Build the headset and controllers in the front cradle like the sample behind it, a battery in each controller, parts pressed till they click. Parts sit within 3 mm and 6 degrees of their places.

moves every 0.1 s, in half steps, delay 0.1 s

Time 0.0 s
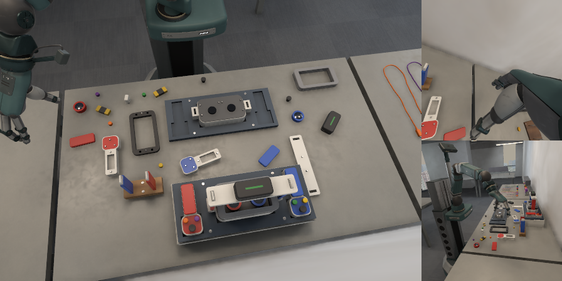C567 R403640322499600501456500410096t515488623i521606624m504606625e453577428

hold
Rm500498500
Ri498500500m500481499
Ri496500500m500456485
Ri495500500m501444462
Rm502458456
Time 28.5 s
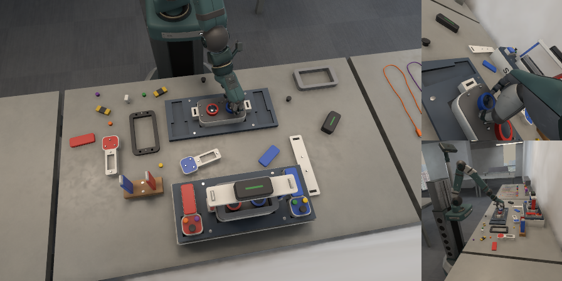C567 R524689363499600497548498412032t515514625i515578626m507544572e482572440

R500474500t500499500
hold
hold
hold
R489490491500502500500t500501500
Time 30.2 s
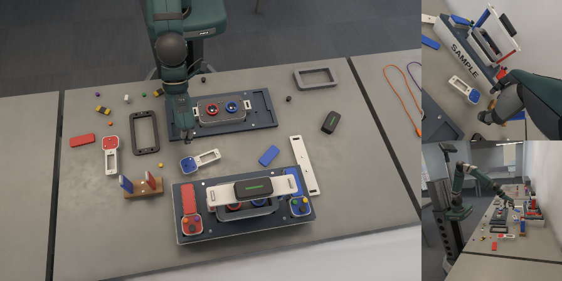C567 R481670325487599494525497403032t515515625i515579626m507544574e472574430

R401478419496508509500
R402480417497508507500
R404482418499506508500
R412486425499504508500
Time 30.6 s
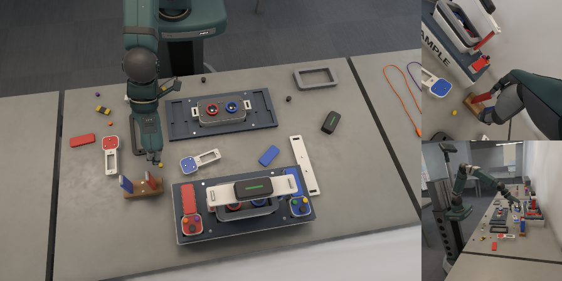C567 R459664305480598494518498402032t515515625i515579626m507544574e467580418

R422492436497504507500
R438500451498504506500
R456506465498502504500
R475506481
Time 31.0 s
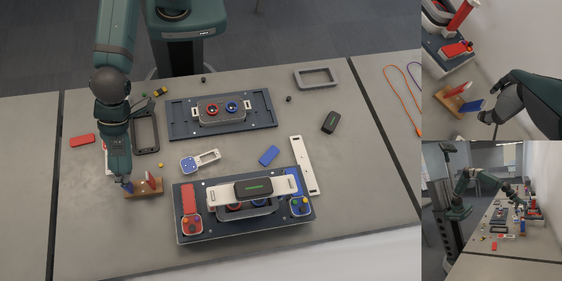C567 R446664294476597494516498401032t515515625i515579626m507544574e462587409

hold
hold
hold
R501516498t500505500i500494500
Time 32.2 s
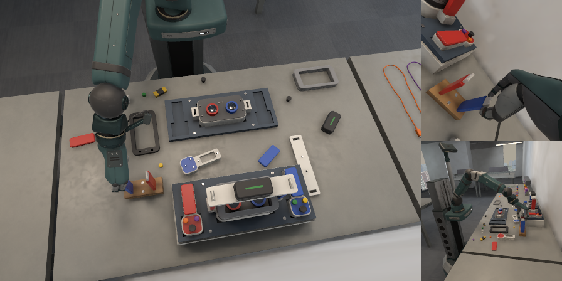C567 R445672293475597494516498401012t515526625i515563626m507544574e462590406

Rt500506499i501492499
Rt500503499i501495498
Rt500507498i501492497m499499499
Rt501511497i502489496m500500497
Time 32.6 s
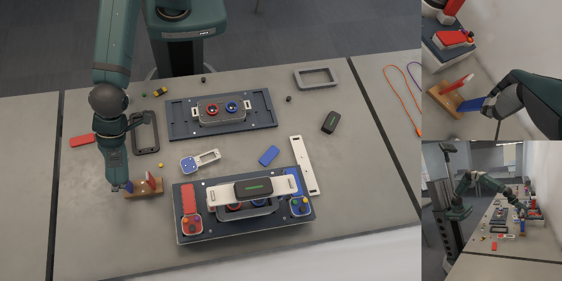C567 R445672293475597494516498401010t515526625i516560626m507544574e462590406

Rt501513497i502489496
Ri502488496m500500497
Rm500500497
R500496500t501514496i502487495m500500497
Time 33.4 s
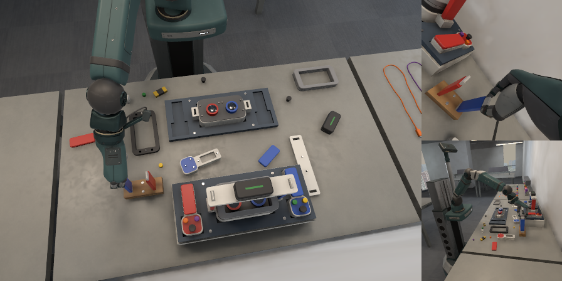C567 R446666295475597493517497401008t515528624i518559626m507544566e463587409

R547464580500494500500
R563474599500492500500m500501498
R573482607503490499500
R579484608503488499500
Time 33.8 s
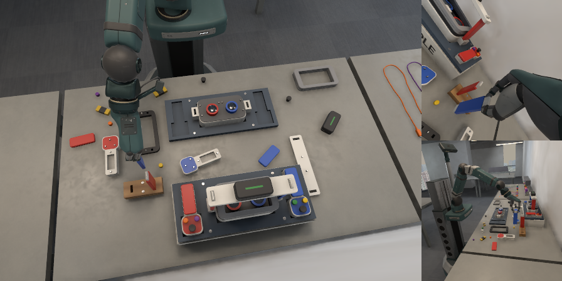C567 R458660314476597491523497403008t514528624i519559626m507545563e467576427

R582486605503484499500t505520494m500500499
R587486605503482499500
R593488601503480499500
R596488598503478499500
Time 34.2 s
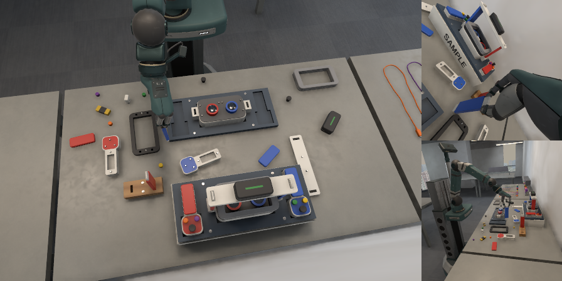C567 R475657336477597489535497406009t516528624i519559626m507545563e471569448

R600488595503476499500
R605490592503474499500
R608490590503470499500
R609490588503468499500t505520494
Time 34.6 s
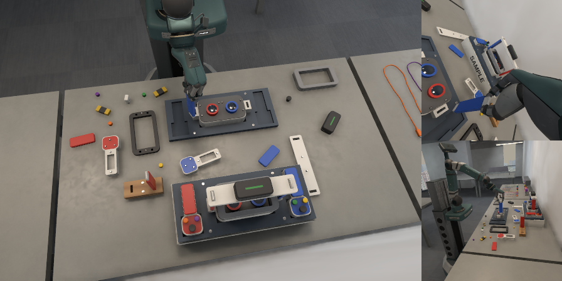C567 R498655357480597484554498416009t516528624i519559626m507545563e470568464

R612490585503468499500
R615490584503466499500
R620492581503464499500
R621492580503462499500
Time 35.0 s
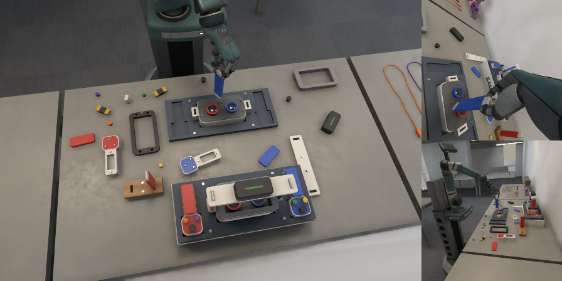C567 R518653371484597481571498430009t518528625i519559626m507545563e466569472

R621492580503462499500
R623492580501462498500
R623492579502464496500
R624494577503464497500
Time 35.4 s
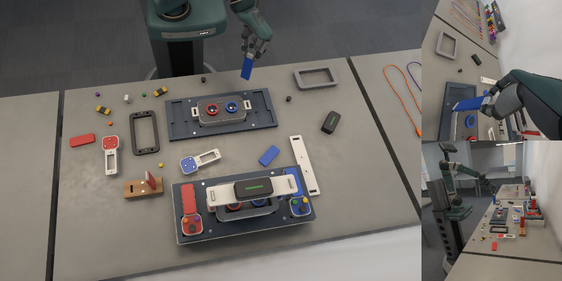C567 R541651387489597478587498451009t518528625i519559626m507545563e464568469

R628494574503466499500
R629494570503468499500
R631496566503470499500
R628498563501472498500
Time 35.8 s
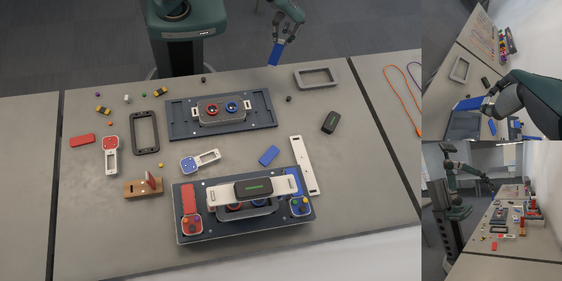C567 R570650401494597477597500475009t518528625i519559626m507545563e472568462

R622500556501476498500
R610502549501480498500
R588506538501486498500
R567508527501490498500
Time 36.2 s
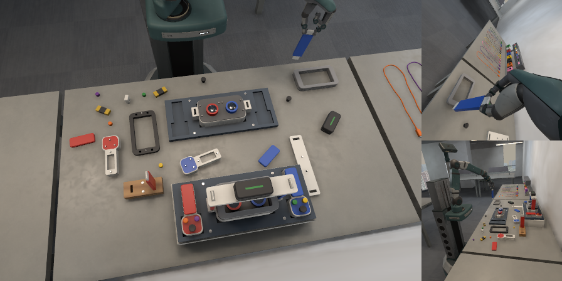C567 R588651408497597477599499486009t518528625i519559626m507545563e485569456

R538506518
hold
hold
hold
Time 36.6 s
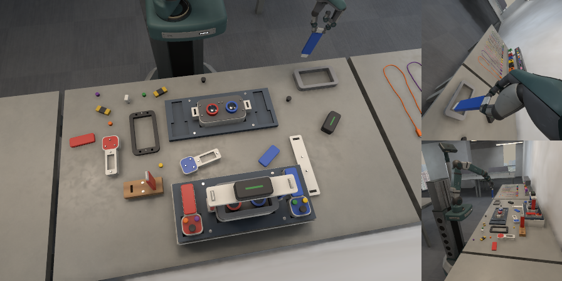C567 R593652411498597477599499489009t518528625i519559626m507545563e488570455

hold
hold
B500500499
B500500494
Rt504521493 B500500488
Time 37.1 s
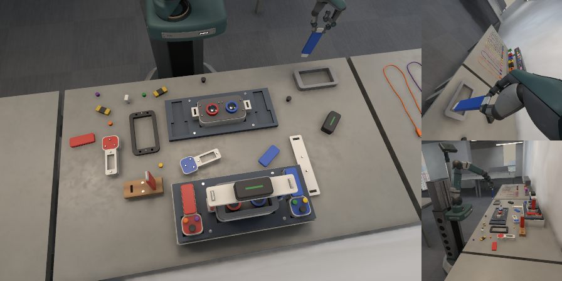C567 R592652409498597477599499488009t518528625i519559626m507545563e488570455

B500500481
B500500475
R501500498 B500500469
Rt501520494 B500500463
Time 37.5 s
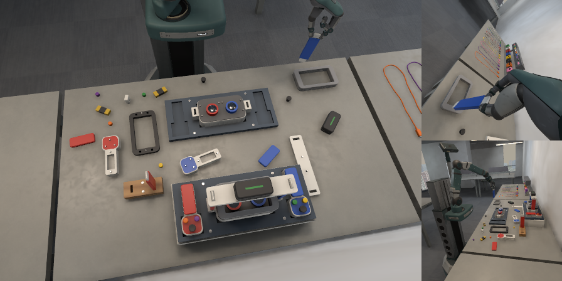C567 R588652401497597477598499481008t521528624i519559626m507545563e487570453

B500500457
R498498499 B500500451
B500500446
B500500441
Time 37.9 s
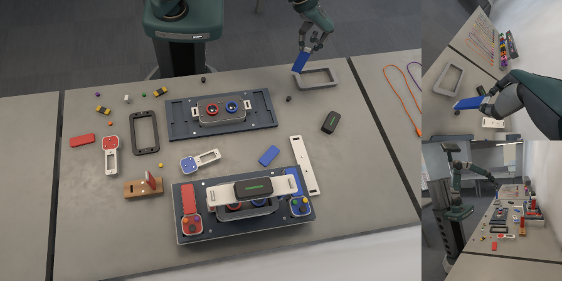C567 R576652385494597478595499468009t521528624i519559626m507545563e483570451

B500500437
R498500499 B500500433
B500500429
B500500425
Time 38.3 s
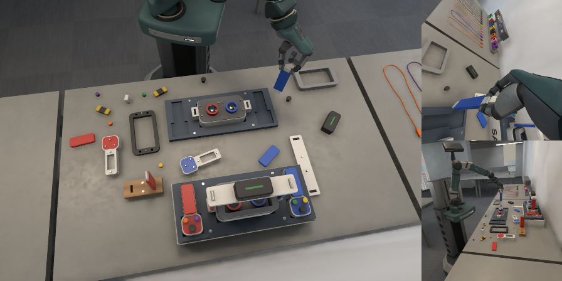C567 R553652364489597480585499448009t521528624i519559626m507545563e478570449

B500500421
B500500419
Rt500520494 B500500417
B500500415
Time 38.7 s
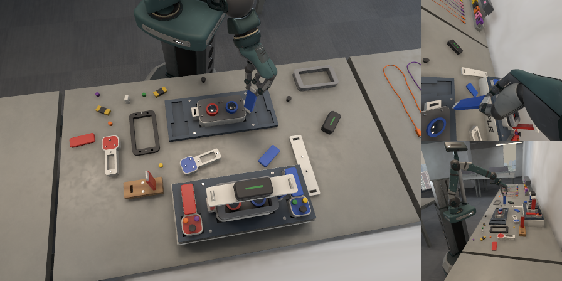C567 R523652347484597483570499429009t520528624i519559626m507545563e471570447

B500500413
R498500499 B500500413
B500500412
B500500412
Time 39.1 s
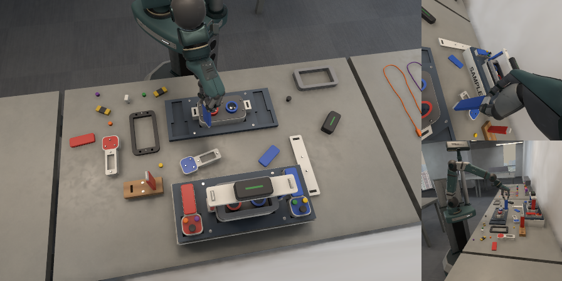C567 R493652338481597487552499415009t520528624i519559626m507545563e463570447

B500500412
B500500413
B500500415
B500500417
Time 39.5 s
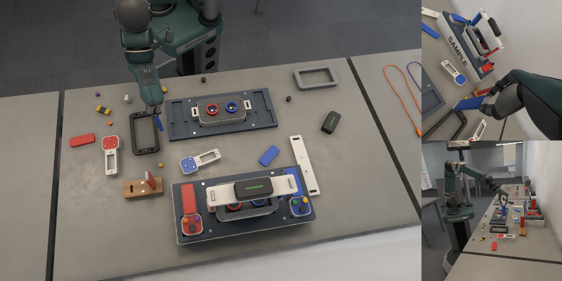C567 R456652336478597492529499404009t520528624i519559626m507545563e456570450

B500500419
B500500422
B500500425
B500500430
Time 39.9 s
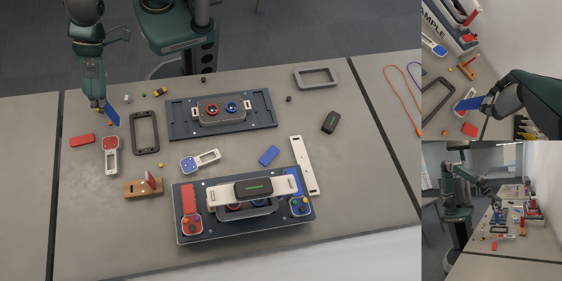C567 R421652344477597498504499400009t519528624i519559626m507545563e450570453

B500500433
B500500437
R500498500 B500500442
B500500448
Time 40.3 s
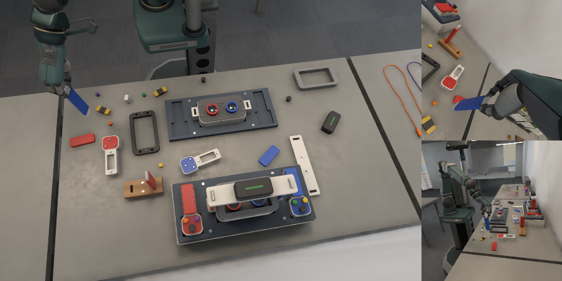C567 R400652353477597502488499401009t519528624i519559626m507545563e445570457

B500500453
R500500500 B500500458
B500500464
R502500501 B500500470
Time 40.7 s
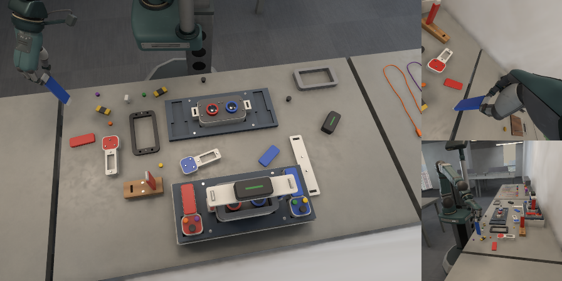C567 R384652363478597505474499403009t519528624i519559626m507545563e443570460

B500500476
B500500482
R501500498 B500500489
B500500495
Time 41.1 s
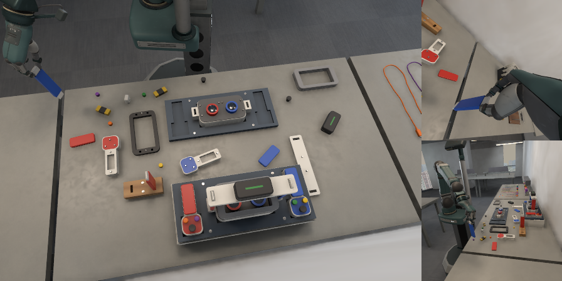C567 R379652367478597506470499405009t519528624i519559626m507545563e442570462

B496500499
B487500500
B477500500
B467500500
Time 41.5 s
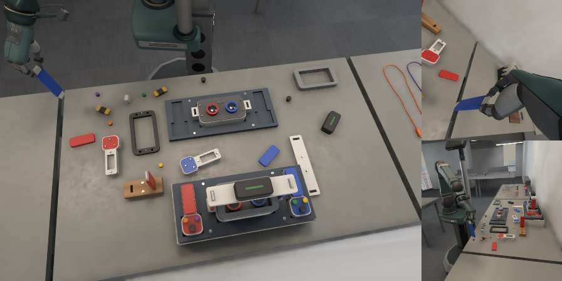C567 R385652367478597506470499405009t519528624i519559626m507545563e447570462

B458500500
B450500500
B443500500
B438500500
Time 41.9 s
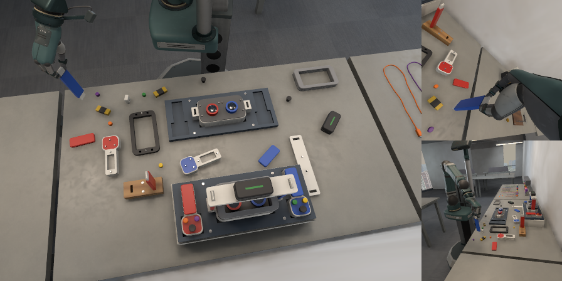C567 R407652366478597506470499405009t519528624i519559626m507545563e467570461

B433500500
B430500500
B429500499
B430500499
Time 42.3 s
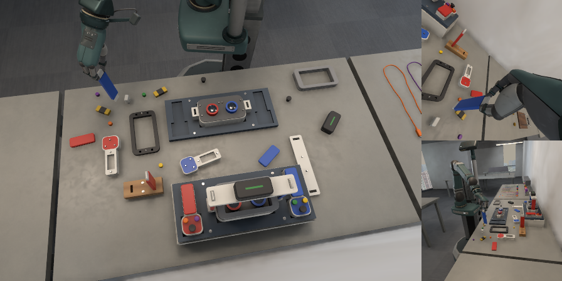C567 R436652365478597506470499405009t519528624i519559626m507545563e496570459

B432500499
Rt500520494 B435500500
B439500500
B446500500
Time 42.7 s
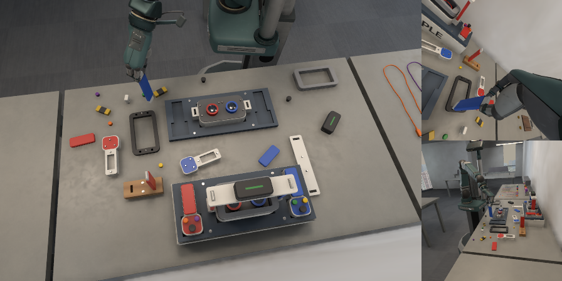C567 R463652364478597506470499405009t518528624i519559626m507545563e524570458

B453500499
B461500500
B470500500
B480500500
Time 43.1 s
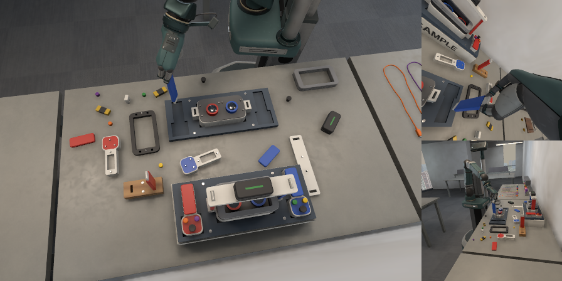C567 R478652363478597506469499405009t518528624i519559626m507545563e541570457

B490500500
hold
hold
hold
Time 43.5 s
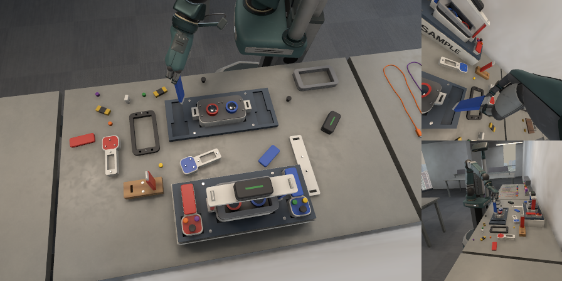C567 R480652363478597506469499405009t518528624i519559626m507545563e544570457

hold
hold
hold
R513490501500498500500
R529480503500494500500
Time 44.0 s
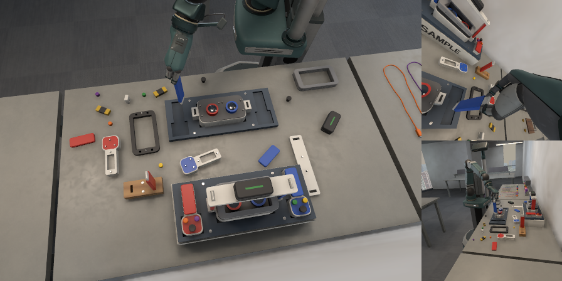C567 R480651363478597506470499405009t518528624i519559626m507545563e544570458

R559482505500490500500
R586492505500484500500t503520494
R612500507497478501500
R629504507497474501500
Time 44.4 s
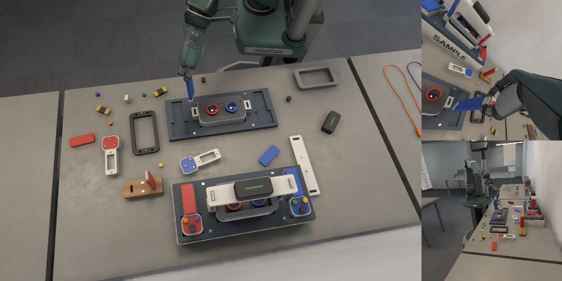C567 R494649364477597503478498402009t518528624i519559626m507545563e550568465

R638510507498472499500
R640518507500470500500
R631524506498470499500
R617528505498472499500
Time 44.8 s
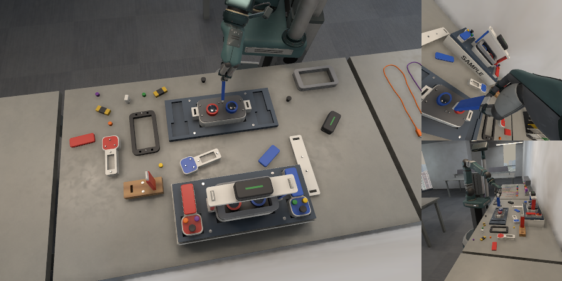C567 R521652365475597497499497400009t519528625i519559626m507545563e555568475

R587532503499480497500
R558534502501488498500
R530524499501494498500
hold
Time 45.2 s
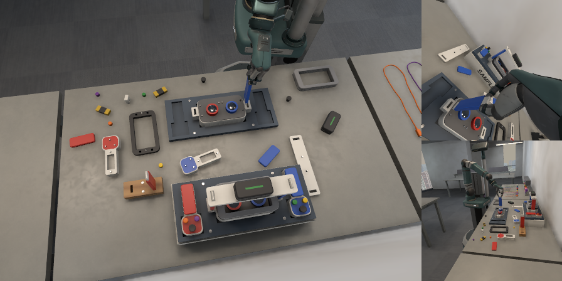C567 R536658366476597493512496401009t519528625i519559626m507545563e555568475

hold
R504498500
R503500499500498500500
R502502501
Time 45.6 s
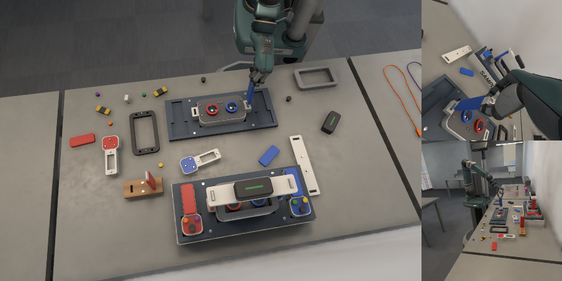C567 R537659366477597493512496401009t519528625i519559626m507545563e555568475

R502506501501496503500
R502508501501496503500
R502508501
R500506500
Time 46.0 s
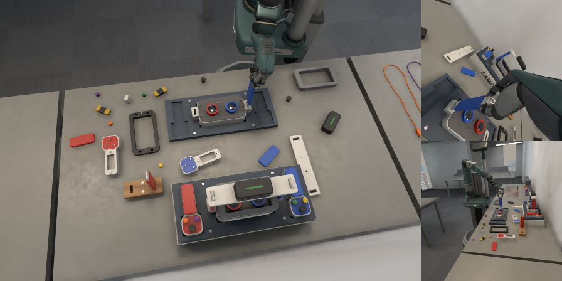C567 R537660366475597493515497401009t519528625i519559626m507545563e555568474

R500506500
R506508500500498500500
R512510503
R507510503500498500500
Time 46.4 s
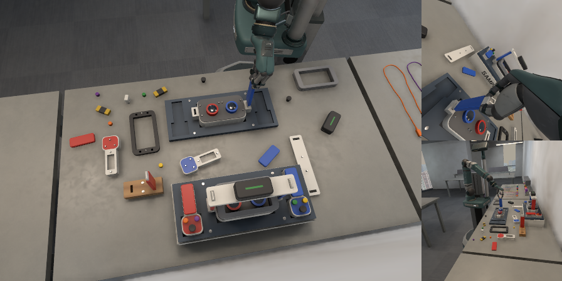C567 R538661366475597493516497401009t519528625i519559626m507545563e555568474

R504508502
hold
hold
R500500500
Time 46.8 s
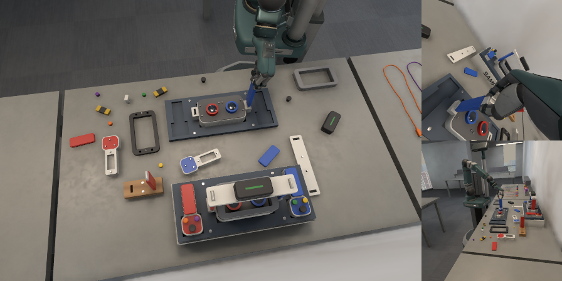C567 R538663366475597493516497401009t519528625i519559626m507545563e555568473

hold
Rt502524491i501476489
R500506500t503534485i503467482
R502512501t503535484i504466481
R502514501t504536484i507466482
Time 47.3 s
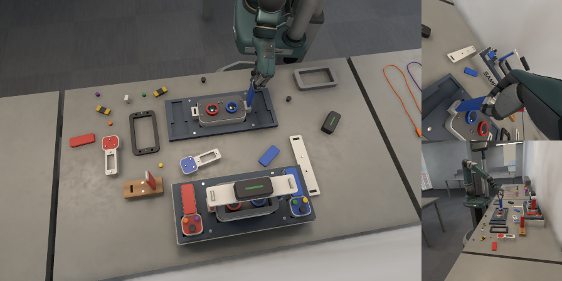C567 R539664366475597493516497401008t518529624i516559626m507545562e555568473

R500518500
R500528500
R500536500
R499544502t502534485i507464481
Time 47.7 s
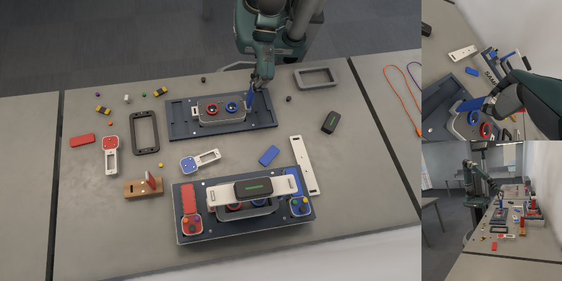C567 R539666366475597492516496401007t517530624i515560626m507545562e554568471

R497548501
R499536502
R498502495500500500500
hold
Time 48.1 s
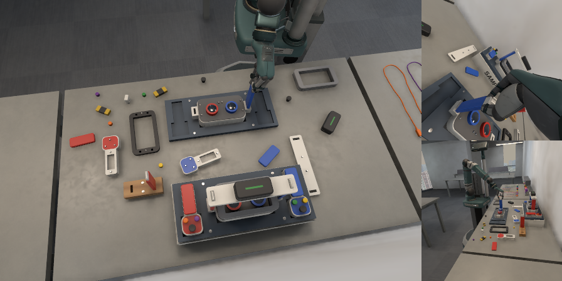C567 R538666366475597492516496401007t517529624i516559626m507545562e554568471

hold
R501506498500500500500
hold
R501504498
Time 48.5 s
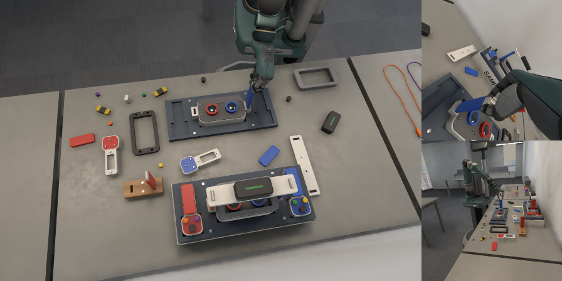C567 R538666366475597492516496401008t517529624i516559626m507545562e554568471

R502502501
hold
Rt501529489i505470486
R500500500t501522493i504477490
Rt500516496i503482494
Rt500513497i503486495
R500498500t499511497i502488496
R501494498t499509498i501490497
R501492498t499508498i500491497
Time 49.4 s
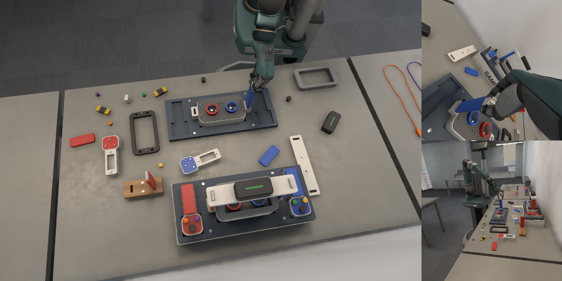C567 R538665366475597492516496401009t516528624i516560626m507545562e554568472

Ri501492498m500500501
Rt500507499i501493498
Rm500500502
Rt500506499i501493498m500500503
R502502501t500503499i501497499m500500501
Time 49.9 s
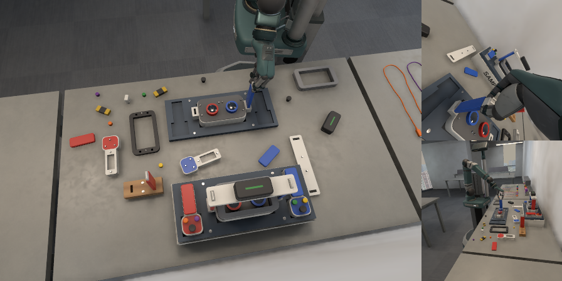C567 R538665366475597492516496401010t516527625i516560626m507545564e555568472

R502506501t500500499i500501500m500500499
R500508500t500498500i500502500
Rt500496500i499504500
R500496500t499493500i499511499m500500502
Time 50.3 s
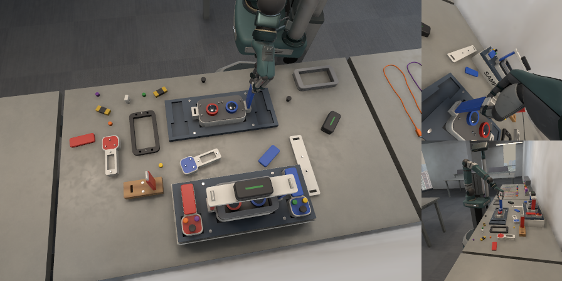C567 R539666366475597492516496401012t517526624i516561626m507545564e554568471

R500482500t499493500i499509499m500501504
R500472500t499497500i500505500m500500505
R501472503t499503500i500501500m500499507
R500480500i500499500m500497505
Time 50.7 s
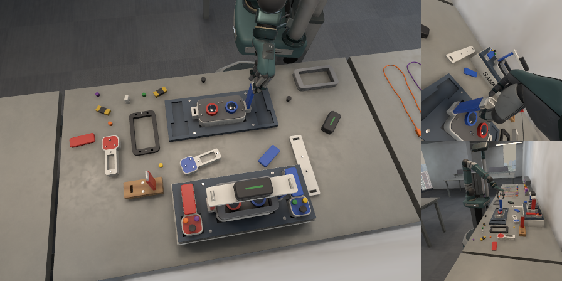C567 R539662366475597492516496401023t516520624i515570626m507545568e555568474

R500490500t500504500m500499504
hold
Rm499501502
hold
R493496501501504498500t500503499i500496499
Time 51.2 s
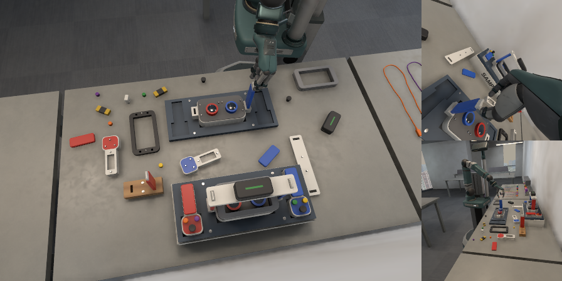C567 R539660366475597492516496401017t515524625i515570626m506543574e555568475

R478490502498512495500t500504499i500495499m500500498
R455492505495524491500t500502500i500497500m501500500
R432504509495536487500t500502500i500498500m500500498
R409516510492546482500t500502500i500498500m500500498
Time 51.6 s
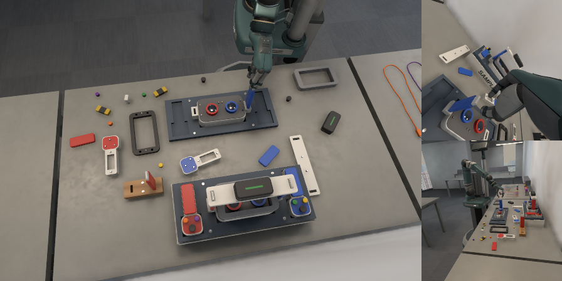C567 R532659367479598492504493400013t515527624i515566625m507543573e555568475

R391524512489554480500t500499500i500501500m500500502
R381530516487558479500m500500502
R376536518485560479500
R373538520483560478500m500500501
